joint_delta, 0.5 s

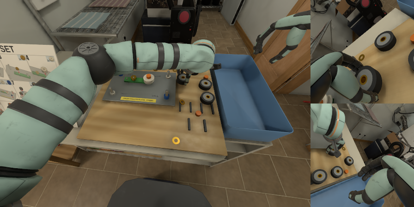R joints 75 78 -26 109 121 -101 51, 527 -253 244, 0 0 -100, 87 50 0, 34, tips 12 16 105, 18 62 105, 3 62 105. L joints 107 18 -84 69 90 -101 128, 617 -59 57, 1 0 -100, -94 -34 -1, 51, tips 12 -7 105, 17 -70 105, 3 -71 106. Torso joints 162. Base. Head 7 42. Camera 196 8 444, 56 10 -82, 12 -99 -3

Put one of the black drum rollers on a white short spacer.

R498500501500500501499500t500500500i500499500m500500500 L512734490784550465560485t501488500i500509500m500503500 B500500500
